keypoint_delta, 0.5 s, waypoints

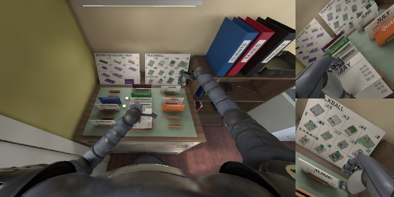R 267 583 574, -18 98 0, 1 0 100, 20, tips 15 30 124, 21 64 125, 4 64 125, -12 65 122, -27 67 109. L -53 607 304, -1 100 2, -4 2 -100, 87, tips 15 7 124, 21 -94 125, 4 -97 125, -12 -94 121, -28 -91 109. Base. Head 0 54. Camera 716, 0 81 58, 100 0 0

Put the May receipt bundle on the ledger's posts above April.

R500500500500499495500499504t500500500m500500500r500500500l500500500 L502504479495499512496501483t500495501i500503501m500499500r500502500l500500500 B500500500
